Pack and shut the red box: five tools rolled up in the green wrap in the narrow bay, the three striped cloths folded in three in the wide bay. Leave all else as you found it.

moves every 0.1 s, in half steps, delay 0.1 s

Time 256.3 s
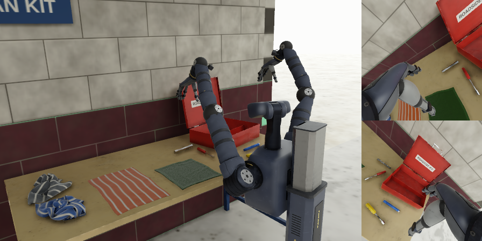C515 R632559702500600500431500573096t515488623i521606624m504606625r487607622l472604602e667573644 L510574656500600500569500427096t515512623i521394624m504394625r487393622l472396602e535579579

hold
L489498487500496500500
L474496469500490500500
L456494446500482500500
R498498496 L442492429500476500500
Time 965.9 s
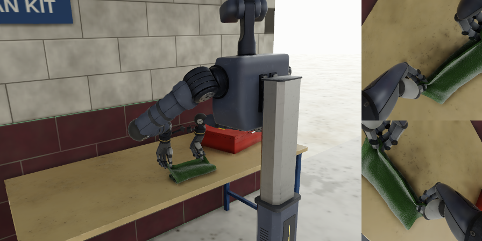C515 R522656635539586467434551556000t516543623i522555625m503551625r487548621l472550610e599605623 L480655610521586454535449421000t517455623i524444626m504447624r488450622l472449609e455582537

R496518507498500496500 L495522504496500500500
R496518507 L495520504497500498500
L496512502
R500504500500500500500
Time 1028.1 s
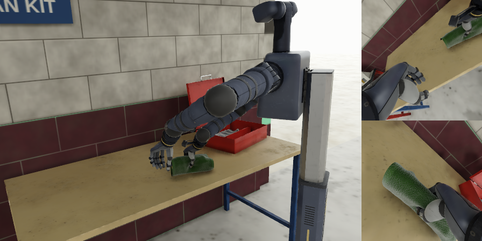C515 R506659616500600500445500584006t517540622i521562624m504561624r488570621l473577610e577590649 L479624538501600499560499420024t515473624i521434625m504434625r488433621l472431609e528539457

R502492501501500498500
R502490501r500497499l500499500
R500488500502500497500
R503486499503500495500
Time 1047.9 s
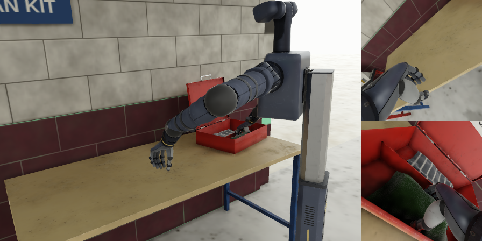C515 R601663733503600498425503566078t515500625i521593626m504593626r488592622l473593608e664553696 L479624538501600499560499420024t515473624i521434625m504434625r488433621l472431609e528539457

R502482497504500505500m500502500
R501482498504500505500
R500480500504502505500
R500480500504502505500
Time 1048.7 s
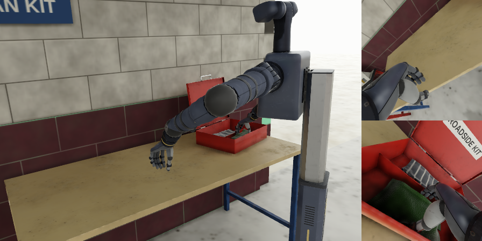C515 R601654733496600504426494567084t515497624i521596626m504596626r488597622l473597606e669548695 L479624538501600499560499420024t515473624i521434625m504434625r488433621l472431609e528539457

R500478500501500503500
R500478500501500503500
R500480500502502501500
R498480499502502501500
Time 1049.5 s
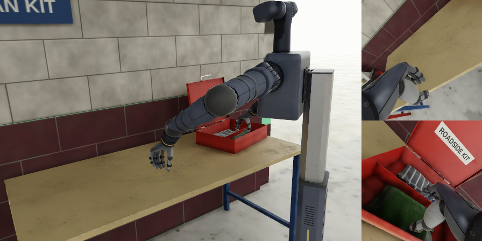C515 R601645733494600507427491568084t515497624i521596626m504596626r488597622l473597606e670539695 L479624538501600499560499420024t515473624i521434625m504434625r488433621l472431609e528539457

R500490500
R502488501502502501500t500507500i500495500m500495500r500494500l500495502
R501474510505502503500t500513500i500489500m500489500r500488500l500489503
R502462520506500506500t500513500i500489500m500489500r500488500
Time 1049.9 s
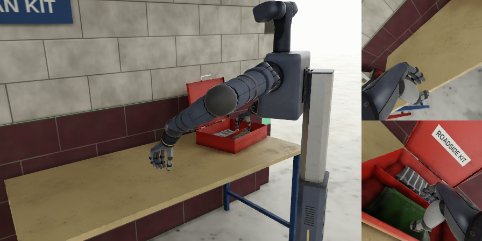C515 R601642734492599508428489568077t515501624i521593626m504593626r488593622l473594608e671537695 L479624538501600499560499420024t515473624i521434625m504434625r488433621l472431609e528539457

R503456523505500508500t500510500i500489500m500489500r500490500l500492501
R503456523507500509500i500498500m500499499r500496500l500497500
R503458523508500507500t500499500i500499500m500499500r500499500
R503458523506500506500t500502500i500497500m500498500r500498500l500498500
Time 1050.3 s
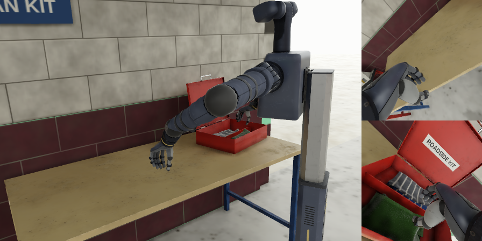C515 R601633739487598513429481567055t515513624i521582626m504583625r488582622l473584609e671530694 L479624538501600499560499420024t515473624i521434625m504434625r488433621l472431609e528539457

R500458523505500508500t501514498i499491499m500494499
R502464520506500506500t500502500i500498500m500497500
R503480511505500503500
R501494503
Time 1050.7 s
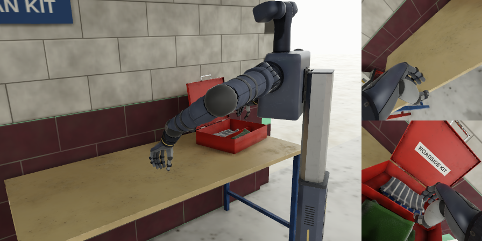C515 R602624744483597517429476566045t515518624i521578625m504579625r488580622l473582609e673525693 L479624538501600499560499420024t515473624i521434625m504434625r488433621l472431609e528539457

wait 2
R500500500
Rt500501500i500498500m500498500r500498500l500499500
R503506495495500497500t500509500i500490500m500490500r500490500l500490500
R506518490491500492500t500511500i500488500m500488500r500488500l499488500
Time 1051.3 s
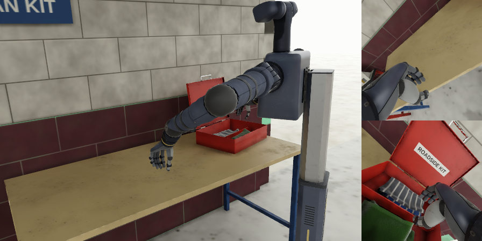C515 R601624744482597518429475566049t515515624i521579626m504579625r488579622l473582609e673524693 L479624538501600499560499420024t515473624i521434625m504434625r488433621l472431609e528539457

R509530485486500485500t500511500i500487500m500488500r500488500l500489500
R511538481482500480500t500510500i500493500m500494500r500495500l500495500
R512538479480500479500t500503500i500494500m500494500r500494500l500495500e465492516
R512536479482500480500t500504500l500495500e459492518
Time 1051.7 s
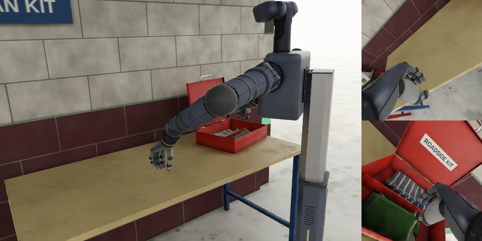C515 R604630740492599508428489568022t515528624i521564626m504565626r488566622l473568609e670524695 L479624538501600499560499420024t515473624i521434625m504434625r488433621l472431609e528539457

R511538478483500481500t500502499i500497499m500499499e454492519
R511542481484500484500t501508498i500495498m500498499e451500520
R507548484487500487500t500500499i500500499m500499500
R505548491493500491500t500503500i500499500m500498500
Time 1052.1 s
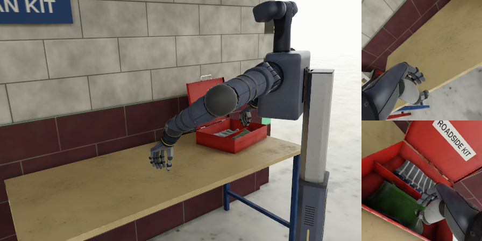C515 R607639735506600494427508568013t515532624i521559625m504562625r488562622l473564609e660523699 L479624538501600499560499420024t515473624i521434625m504434625r488433621l472431609e528539457

R505542496496500495500t500506498i500497499m500498499
R505530496t501511497i499495499m500497499
R504520498t500497501i500503501m500501500
R503508499500500500500t499493503m500502501
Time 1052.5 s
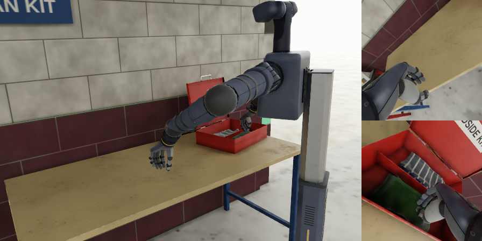C515 R607647734511599490428515568003t516539622i521556624m504559624r488562622l473564609e655528701 L479624538501600499560499420024t515473624i521434625m504434625r488433621l472431609e528539457

hold
hold
hold
R500502500
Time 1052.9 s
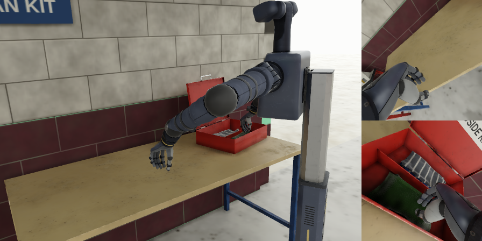C515 R608648734511599490428515568013t515532625i521561625m504561625r488562622l473564609e656529701 L479624538501600499560499420024t515473624i521434625m504434625r488433621l472431609e528539457

R500506500
R499510502
R499512502
R499510502e492504502
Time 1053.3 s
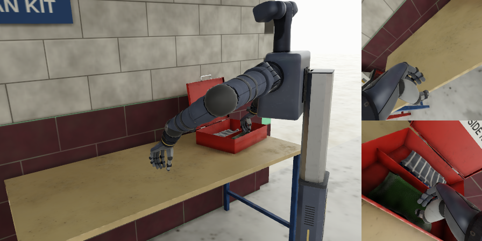C515 R608650734511599490428515568014t515532625i521561625m504561625r488562622l473564609e655530701 L479624538501600499560499420024t515473624i521434625m504434625r488433621l472431609e528539457

R500506500502500501500e489500503
hold
hold
hold
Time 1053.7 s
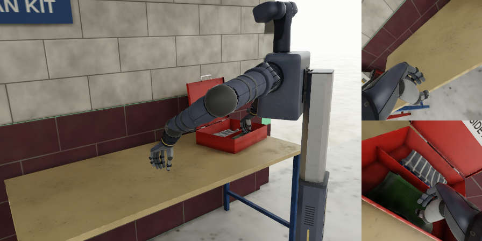C515 R607651734510599491428514568014t515532625i521561625m504561625r488562622l473564609e654531701 L479624538501600499560499420024t515473624i521434625m504434625r488433621l472431609e528540457

R500500500
hold
hold
hold
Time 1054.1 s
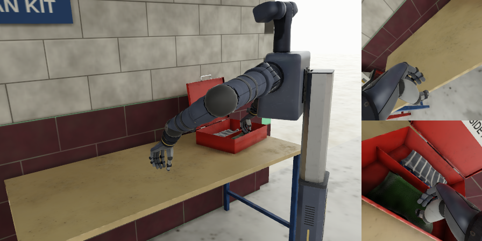C515 R607651734510599491428514568014t515532625i521561625m504561625r488562622l473564609e654531701 L479624538501600499560499420024t515473624i521434625m504434625r488433621l472431609e528540457

hold
hold
hold
R500502500 L500502500
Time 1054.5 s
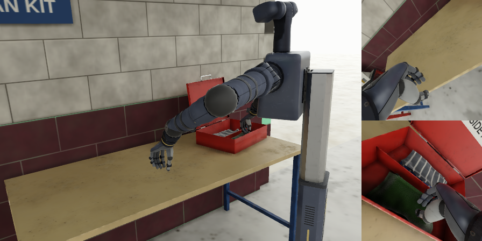C515 R607651734510599491428514568014t515532625i521561625m504561625r488562622l473564609e654531701 L479624538501600499560499420024t515473624i521434625m504434625r488433621l472431609e528540457

hold
R500504500 L500504500
R500504500 L500506500
R500506500e497504501 L500506500e500508500
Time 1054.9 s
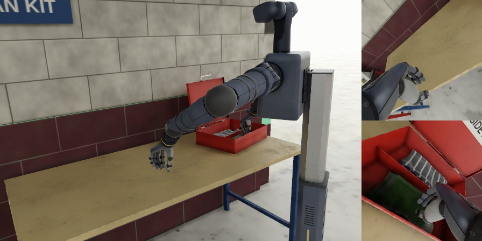C515 R607652734510599491428514568014t515532625i521561625m504561625r488562622l473564609e654532702 L479625538501600499560499420024t515473624i521434625m504434625r488433621l472431609e528540457

R500508500e497506501 L500506500e501508498
R500508500e498508499 L500508500e501508498
R500508500e500508500 L500508500e500508500
R500510500e500510500 L500508500e500508500
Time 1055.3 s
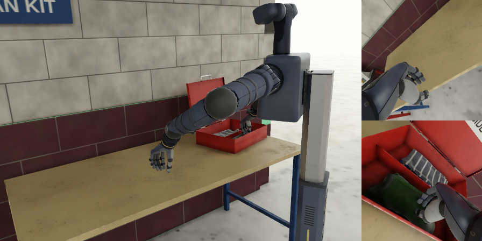C515 R607653734510599491428514568014t515532625i521561625m504561625r488562622l473564609e653533702 L479627538501600499560499420024t515473624i521434625m504434625r488433621l472431609e528542457

R500510500e500510500 L500508500e500510500
R500510500i500501500 L500510500e500510500
R500510500 L500510500e500510500
R500510500 L500510500e500510500
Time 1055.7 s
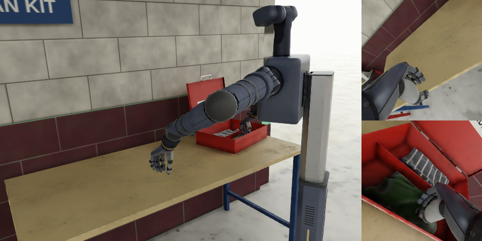C515 R607655734510599491428514568013t515532625i521560625m504561625r488562622l473564609e653535702 L479628538501600499560499420024t515473624i521434625m504434625r488433621l472431609e528544457

R500510500i500502501 L500510500e500510500
R500510500 L500508500e500508500
R502510501 L500508500e500508500
R502510501 L500508500e500508500
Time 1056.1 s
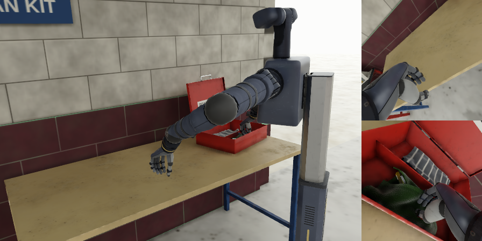C515 R607657734510599491428514568013t515532625i521561625m504561625r488562622l473564609e653537702 L479631538501600499560499420024t515473624i521434625m504434625r488433621l472431609e528546457

R500510500 L502508501e500508500
R500508500 Le500506500
R502508501 L499504502
R503506499
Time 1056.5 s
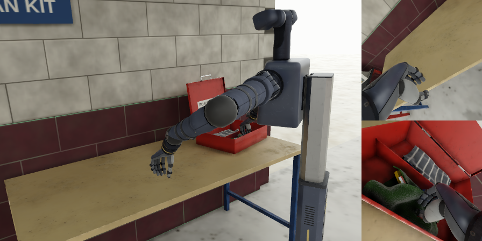C515 R607659734510599491428514568013t515533624i521561625m504561625r488562622l473564609e653539702 L479632538501600499560499420024t515473624i521434625m504434625r488433621l472431609e528547457

R503506499 L500502500
Rt500498499i500502500 L500502500
Rt500498500m500501500
hold
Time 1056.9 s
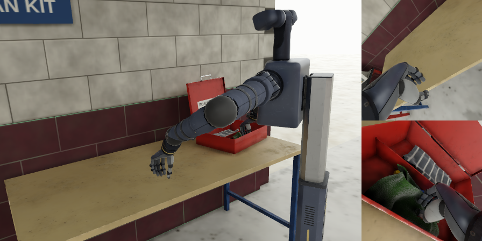C515 R607659734510599491428514568013t515533624i521562626m504561625r488562622l473564609e653539702 L479633538501600499560499420024t515473624i521434625m504434625r488433621l472431609e528548457

hold
Rt500501500i500498500m500499500r500495500l500495500
Rt501506499i500496499m500498500
Ri500495499
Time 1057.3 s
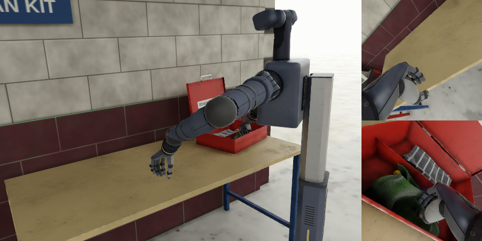C515 R607659734510599491428514568014t515533624i521562625m504561625r488560622l473562609e653539702 L479633538501600499560499420024t515473624i521434625m504434625r488433621l472431609e528548457

Rr500498500l500498500
Rt500503499i500497499r500498500l500498500
Rt500502500m500498500
Rt500501500i500498500m500499500
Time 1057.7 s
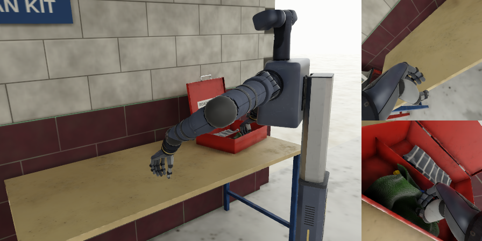C515 R607659734510599491428514568011t515535624i521560625m504560625r488556622l473557609e653539702 L479633538501600499560499420024t515473624i521434625m504434625r488433621l472431609e528548457

R503494499t500501500i500499500 L502492501
R503480499m500499500r500499500l500499500e500478500 L502476501e501482498
R501466498i500498500e497466501 L500462500e501466498
R500460500t500499500e499460502 L500460500e500462500
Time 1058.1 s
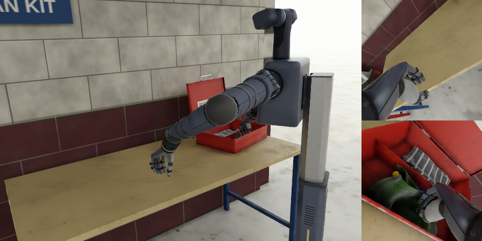C515 R607656734510599491428514568009t515535624i521560625m504559625r488555622l473556609e653537702 L479629538500600499560499420024t515473624i521434625m504434625r488433621l472431609e528546457

R500470500t500497500i500502500m500502500r500507500l500506500e500470500 L501472498e499468502
R498486499e500486500 L500488500e497482501
Rr500506500l500506500e500496500
hold
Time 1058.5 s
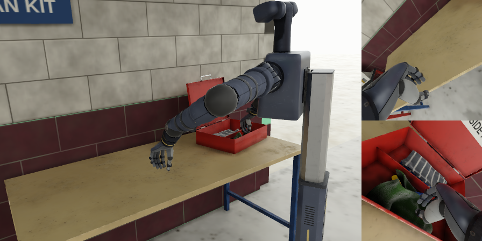C515 R607651734510599491428514568013t515533624i521561625m504561625r488560622l473562609e653531702 L479624538501600499560499420024t515473624i521434625m504434625r488433621l472431609e528539457

hold
hold
R500484500
R500466500
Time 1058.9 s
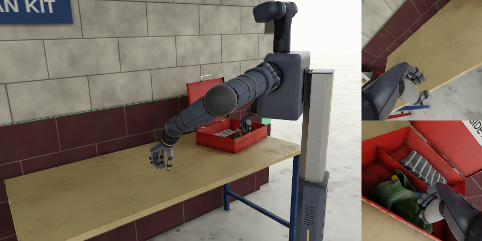C515 R607651734510599491428514568014t515532624i521561625m504561625r488562622l473564609e653531702 L479624538501600499560499420024t515473624i521434625m504434625r488433621l472431609e528539457

R498450499
R500442500t500495500i500505500m500505500r500505500l499505500
R499438502502500501500t500492500i500508500m500508500r500508500l500508500
R497438501504500505500l500507500
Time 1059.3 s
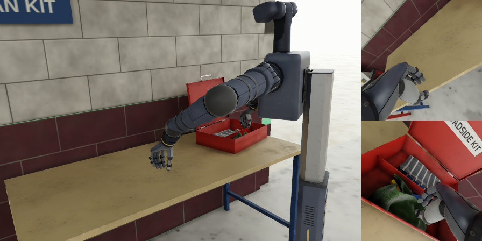C515 R607640734510599491428513568019t515530624i521564625m504564625r488565622l473567609e653522701 L479624538501600499560499420024t515473624i521434625m504434625r488433621l472431609e528539457

R495438501507500509500
R495440501508500510500
R495446501507500509500
R495454501505500508500
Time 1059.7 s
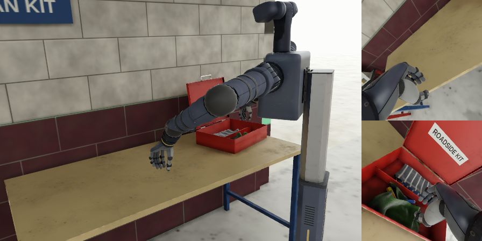C515 R606627735504600497427505569029t515525624i521569625m504569625r488570622l473572609e659512697 L479624538501600499560499420024t515473624i521434625m504434625r488433621l472431609e528539457

R496464502504500505500
R497476501502500504500
R497488501
R499496502502500501500
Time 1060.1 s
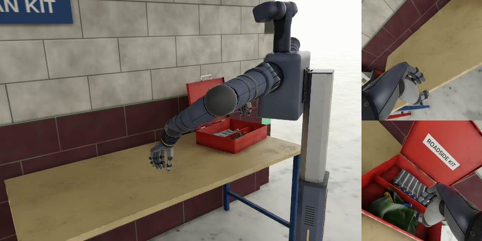C515 R605620735500600499427501569029t515525624i521569625m504569625r488570622l473572609e663508694 L479624538501600499560499420024t515473624i521434625m504434625r488433621l472431609e528539457

hold
hold
hold
R498500499
R493504500502500501500
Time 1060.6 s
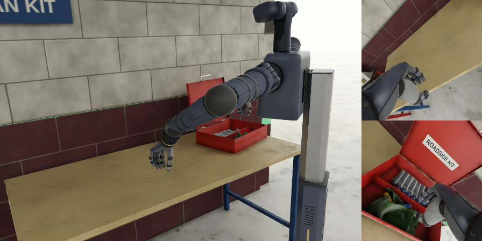C515 R605620735500600500427500569029t515525624i521569625m504569625r488570622l473572609e663508693 L479624538501600499560499420024t515473624i521434625m504434625r488433621l472431609e528539457

R486508501504500505500
R478514501508500507500
R471518501509500508500e523550504
R462520498509500508500e525566505
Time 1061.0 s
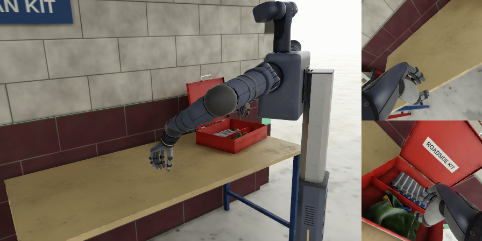C515 R601622735496600504427495568029t515525624i521569625m504569625r488570622l473572609e665512694 L479624538501600499560499420024t515473624i521434625m504434625r488433621l472431609e528539457

R452522495509500508500e523574504
R442526491510500506500e516586505
R432528485510500506500e509594505
R421526476509498505500e499602502
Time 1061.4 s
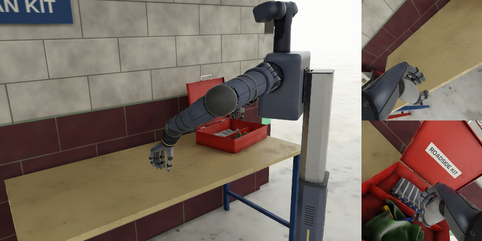C515 R590627734491599511428486568029t515525624i521569625m504569625r488570622l473572609e670528695 L479624538501600499560499420024t515473624i521434625m504434625r488433621l472431609e528539457

R413522467506498501500e487608499
R402518453503494499500e470606499
R395512442502490497500
R389504432500486496500
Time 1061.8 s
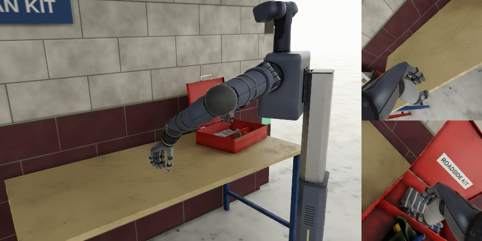C515 R570632726490599514426483565029t515525624i521569625m504569625r488570622l473572609e667551695 L479624538500600499560499420024t515473624i521434625m504434625r488433621l472431609e528539457

R385494423497480493500e431592491
R387486412495476492500e421584488
R392476403494474494500e415570487
R400468399492472493500e411556485
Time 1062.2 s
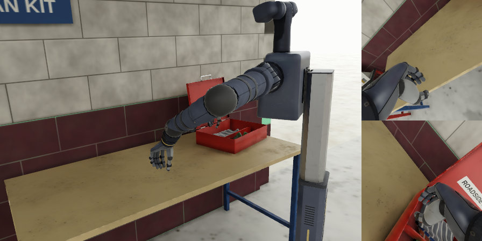C515 R545630708494599510416489553029t515525624i521569625m504569625r488570622l473572609e652571693 L479624538501600499560499420024t515473624i521434625m504434625r488433621l472431609e528539457

R411462396492470493500e412544483
R423458398492470493500e417534483
R438458405492470493500e425524486
R452462416493472496500e436516486
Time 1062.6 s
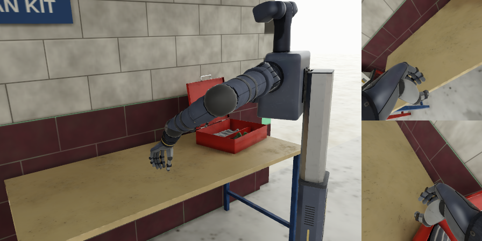C515 R527622686497600504406496533030t515525624i521569625m504569625r488570622l473572609e632581690 L479624538501600499560499420024t515473624i521434625m504434625r488433621l472431609e528539457

R465466430495478497500e449508488
R477474449497484498500e461504491
R488484470498490499500e476502493
R494494487498496499500
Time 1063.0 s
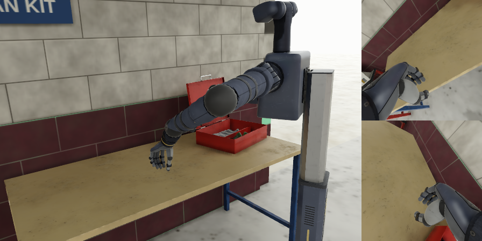C515 R519615672500600500402500519030t515525624i521569625m504569625r488570622l473572609e621584688 L479624538501600499560499420024t515473624i521434625m504434625r488433621l472431609e528539457

hold
hold
hold
L506498522500496500500t500503500i500497500m500497500r500497500l500497500
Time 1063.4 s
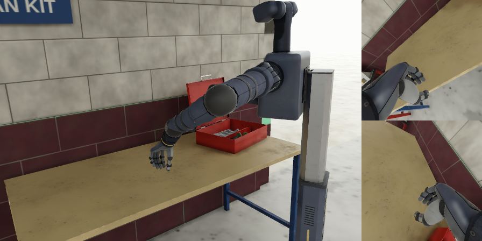C515 R519615671500600500402500518030t515525624i521569625m504569625r488570622l473572609e619584687 L479624538501600499560499420024t515473624i521434625m504434625r488433621l472431609e528539457

L513494545500492500500
L517492569500490500500
L519490581500488500500
L522488588500486500500
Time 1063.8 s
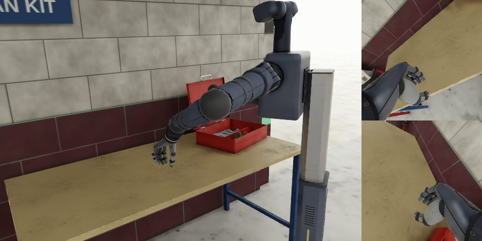C515 R519615671500600500402500518030t515525624i521569625m504569625r488570622l473572609e619584687 L482623549501600499565499424029t515475624i521431625m504431625r488430621l472428609e524543460

L522488588502486501500
L523490586502488501500
L522490585500488500500
L523490586500486500500
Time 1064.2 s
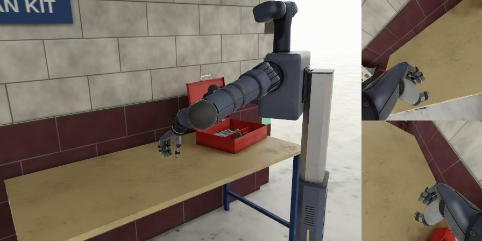C515 R519615671500600500402500518030t515525624i521569625m504569625r488570622l473572609e619584687 L487621568501600500572499431030t515475624i521431625m504431625r488430622l472428609e515553471

L522488588500486500500
L522490588500486500500
L523490586500486500500
L523490586500488500500
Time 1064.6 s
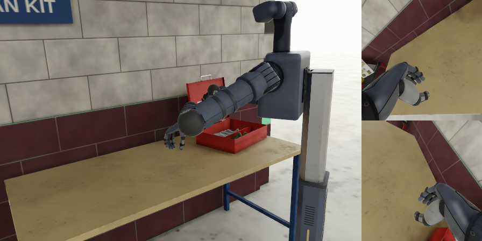C515 R519615671500600500402500518030t515525624i521569625m504569625r488570622l473572609e619584687 L492619587501600500579499439030t515475624i521431625m504431625r488430622l472428609e507564488

L522488585499488502500
L522488585501486503500
L522490585502486501500
L521492578500488500500
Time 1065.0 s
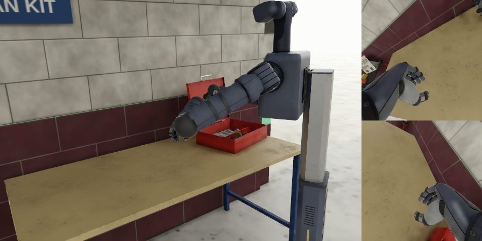C515 R519615671500600500402500518030t515525624i521569625m504569625r488570622l473572609e619584687 L497616605500600500585500448030t515475624i521431625m504431625r488430622l472428609e503572510

L518492567500490500500
R501498498 L513494549500492500500e499502560
R501498498 L508496533
L505498515
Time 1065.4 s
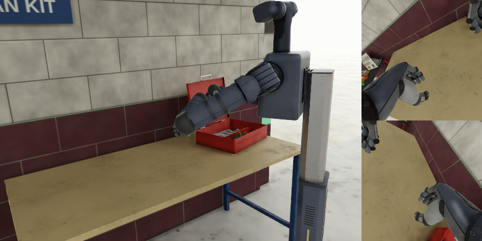C515 R519615671500600500402500518030t515525624i521569625m504569625r488570622l473572609e619584687 L500615619500600499589499454030t515475624i521431625m504431625r488430622l472428609e503575527

hold
hold
L500500500 B500500502
B500500507
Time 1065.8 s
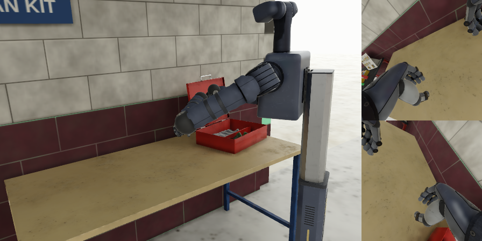C515 R519615671500600500402500518030t515525624i521569625m504569625r488570622l473572609e619584687 L501615620500600500589500454030t515475624i521431625m504431625r488430622l472428609e503575530

B500500516
B500500526
R498500496500498500500 L499500495500498500500 B500500535
B500500542
